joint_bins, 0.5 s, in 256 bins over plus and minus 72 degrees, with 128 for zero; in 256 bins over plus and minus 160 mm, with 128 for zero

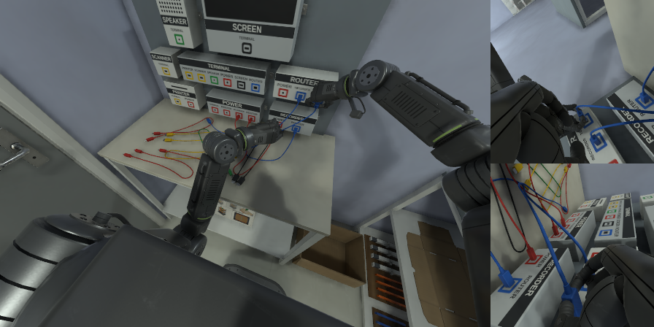R joints 88 20 -82 60 102 -48 -71, 702 -27 1059, 57 3 -82, -4 100 1, 4, tips 16 27 91, 15 50 92, 6 38 53, -8 36 47, -19 35 43. L joints 11 2 -7 130 33 -61 -102, 542 98 1055, 98 6 -17, -6 100 0, 10, tips 14 -23 90, 14 -56 91, 6 -36 62, -8 -33 55, -18 -33 50. Torso joints 732. Base. Head 21 52. Camera 125 26 1395, 57 22 -79, 35 -94 0

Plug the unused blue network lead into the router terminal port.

128 125 130 122 130 126 124 0 128 128 128 128 128 128 128 128 128 128 128 128 128 128 128 128 128 128 128 128 128 128 33 128 128 128 128 128 128 128 128 128 128 128 128 128 128 128 128 128 128 128 128 128
